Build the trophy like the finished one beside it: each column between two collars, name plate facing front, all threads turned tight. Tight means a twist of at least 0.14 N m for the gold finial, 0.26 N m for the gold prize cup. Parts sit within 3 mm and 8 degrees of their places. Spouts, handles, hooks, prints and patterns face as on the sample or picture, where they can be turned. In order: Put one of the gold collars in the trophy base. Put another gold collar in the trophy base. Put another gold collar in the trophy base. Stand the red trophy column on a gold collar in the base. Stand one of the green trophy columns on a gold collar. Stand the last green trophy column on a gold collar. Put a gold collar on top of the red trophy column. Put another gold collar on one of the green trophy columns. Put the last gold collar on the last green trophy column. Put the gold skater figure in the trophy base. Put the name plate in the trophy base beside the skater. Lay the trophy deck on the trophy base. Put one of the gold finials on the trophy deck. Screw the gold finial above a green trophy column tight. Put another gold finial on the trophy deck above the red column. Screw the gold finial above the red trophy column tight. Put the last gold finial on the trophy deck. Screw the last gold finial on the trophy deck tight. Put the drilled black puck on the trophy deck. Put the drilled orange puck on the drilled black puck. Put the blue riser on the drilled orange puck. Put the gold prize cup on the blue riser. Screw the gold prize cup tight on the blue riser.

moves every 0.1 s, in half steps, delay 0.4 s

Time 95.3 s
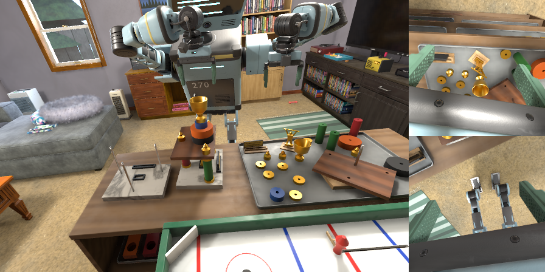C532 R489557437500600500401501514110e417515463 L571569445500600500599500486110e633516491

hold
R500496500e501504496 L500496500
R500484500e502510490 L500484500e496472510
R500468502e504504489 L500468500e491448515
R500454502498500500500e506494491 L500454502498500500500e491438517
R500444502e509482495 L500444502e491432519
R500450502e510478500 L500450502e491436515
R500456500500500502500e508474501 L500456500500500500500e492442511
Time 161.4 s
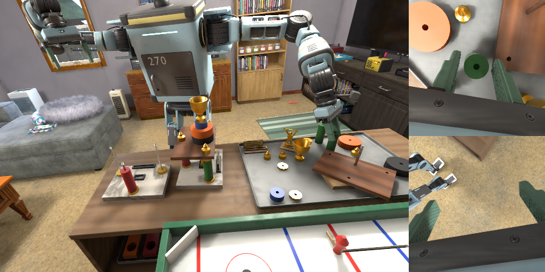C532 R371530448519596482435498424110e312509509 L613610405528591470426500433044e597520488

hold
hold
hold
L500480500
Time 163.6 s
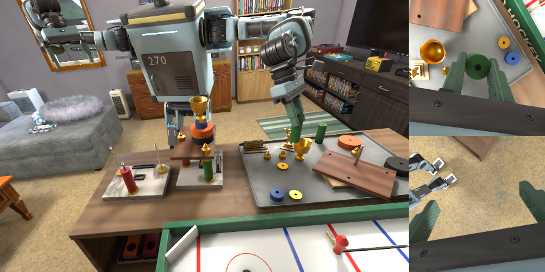C532 R371530448519596481435498424110e312509509 L561575377529591471429500429029e586515458

L396472475498496500500
L393474482
L391480488500496500500
L392486496e422486455
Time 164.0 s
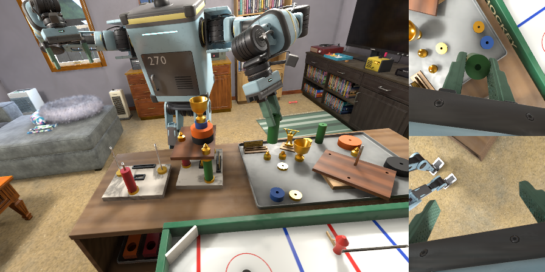C532 R371530448519596482435498424110e312509509 L540568368530591472431500428029e573512443

L391488502500498502500e423486461
L390490512500496502500e423490467
L392496518500496500500
L393498527
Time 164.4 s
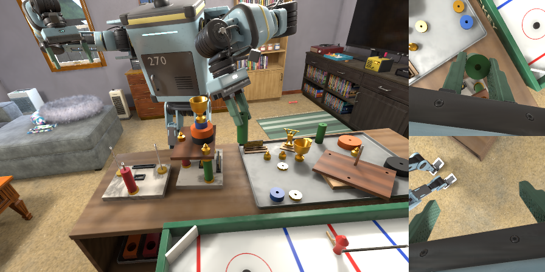C532 R371530448519596482435498424110e312509509 L517563364531591472433500426029e558510431

L395504533500498500500
L396506539500496500500
L400508543e423500487
L401510549500498500500e424500491
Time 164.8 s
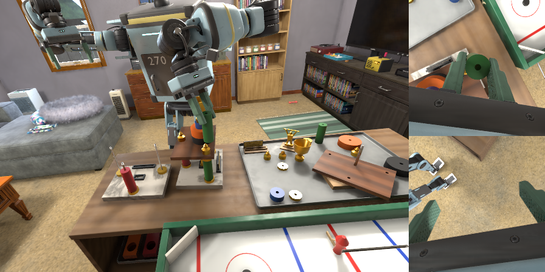C532 R371530448519596482435498424110e312509509 L493561366531591473435500424029e541508423

L405514552500496500500e424504495
L411518552
L421522549500498502500
L449532536
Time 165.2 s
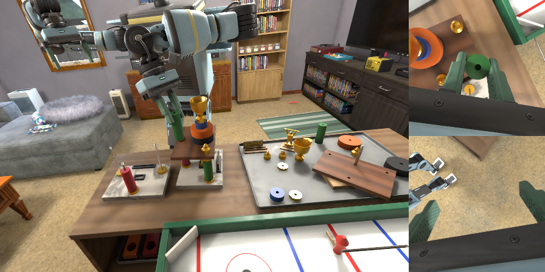C532 R371530448519596482435498424110e312509509 L471562374532591474437500423029e524508419

L476534516
L493524505
hold
hold
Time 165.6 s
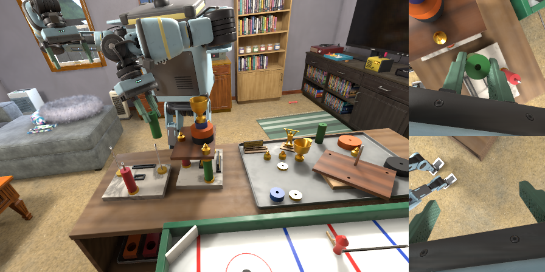C532 R370530448519596482435498424110e312509509 L452566385532591475438500421029e509510419

hold
L500512498
L500522498
L500524500
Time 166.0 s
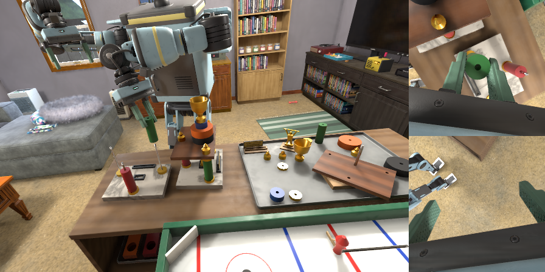C532 R371530448519596482435498424110e312509509 L449571388532591475438499421029e506513419

L500520500
L500520500
L500518500
hold
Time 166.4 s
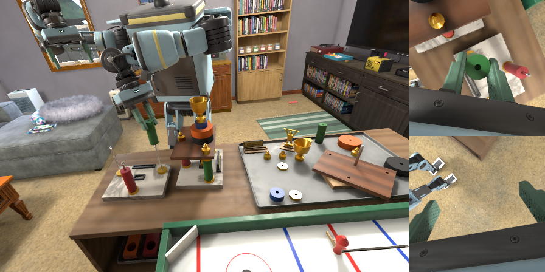C532 R371530448519596482435498424110e312509509 L449574387532591475438499421029e506515419

hold
hold
L500520502
L500542502
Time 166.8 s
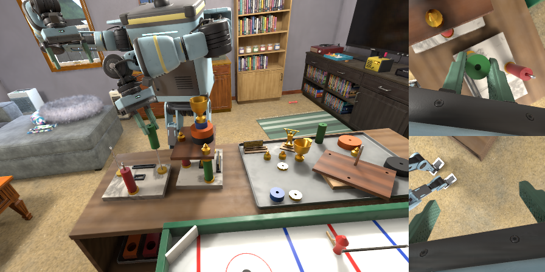C532 R371530448519596482435498424110e312509509 L449578387532591475438499421029e506517419

L500564500e490528501
L500574498e488532503
L500576500
L500572502
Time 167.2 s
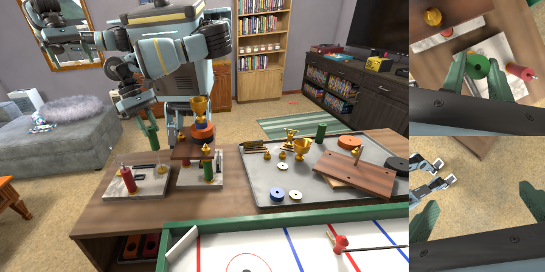C532 R371530448519596482435498424110e312509509 L449581388532591475438499421029e505518419

L500556500
L500538500
L500518500
hold
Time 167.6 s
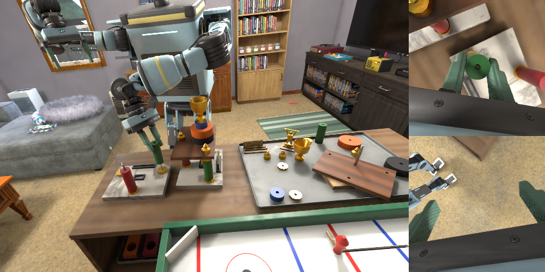C532 R371530448519596482435498424110e312509509 L449597387532591475438500421029e504525420

hold
L500500500500500500511
hold
hold
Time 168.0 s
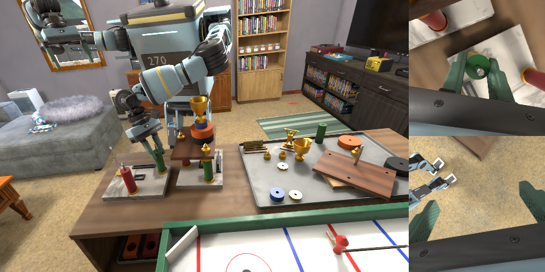C532 R371530448519596482435498424110e312509509 L449604387532591474438499421029e502531421

hold
L500498500
L500480500
L500458500
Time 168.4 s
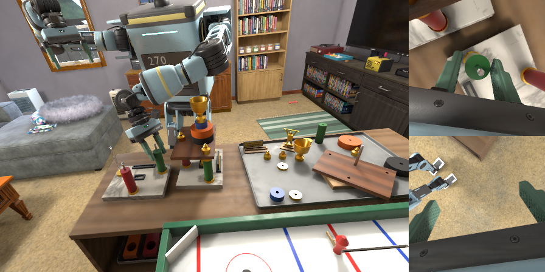C532 R371530448519596482435498424110e312509509 L449604387532591474438499421040e502531421

L500432500
L504416496e513450493
L517406487e523442492
L530408477500502500500
L550424460502504500500
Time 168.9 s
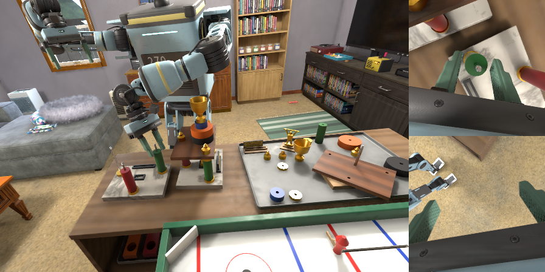C532 R371530448519596482435498424110e312509509 L449598388532591474438499421040e503528420

L565438450502504502500
L577452447502504502500
L583462449502506502504
L586466454502506502500e570478508
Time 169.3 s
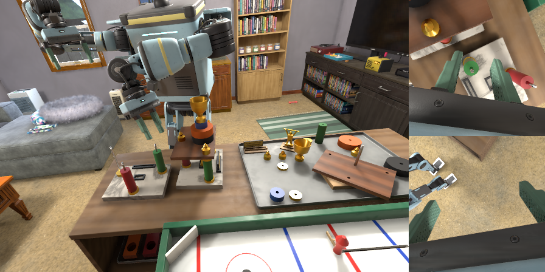C532 R370530448519596482435498424110e311509509 L453578384531591474437499422040e508518419

L590470458504506502500e571480512
L595476466504506502500e575486517
L601484475502506502500
L602490485502506502500
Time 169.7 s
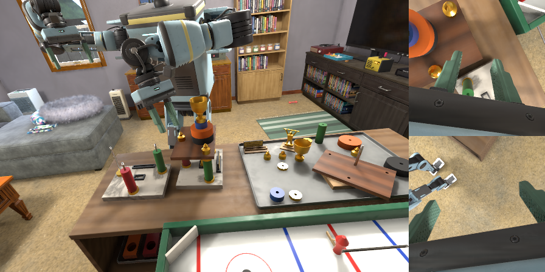C532 R371530448519596482435498424110e312509509 L470568373528592474434499424044e522512419

L603498495504506502500
L604504507504506502500
L603510517502506502500
L600518527502506502500e586506552
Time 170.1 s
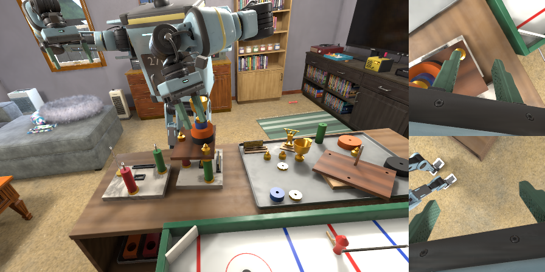C532 R371530448519596482435498424110e312509509 L491564366525593475431499428044e539509422

L597524533504506502500e581506555
L593528538504506502500
L588532544504506502500
L586532548502504502500
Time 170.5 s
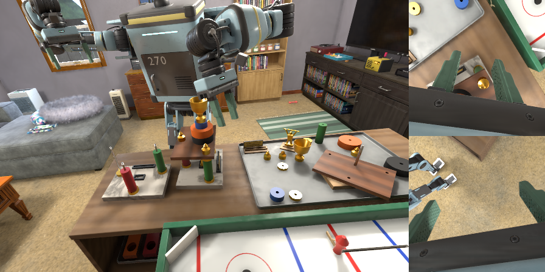C532 R371530448519596482435498424110e312509509 L513565369522594476428499431044e557511430

L588534550502504502500
L586534550502506502500
L586534550502506502500
L586534550504504500500
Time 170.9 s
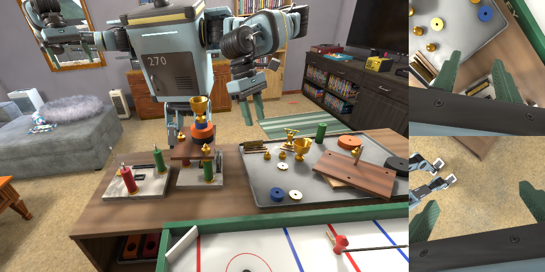C532 R371530448519596482435498424110e311509509 L533571377520595477425500434044e574513443

L586536552504504500500
L586534550504504502500
L586534550502506502500
L586534550502506502500
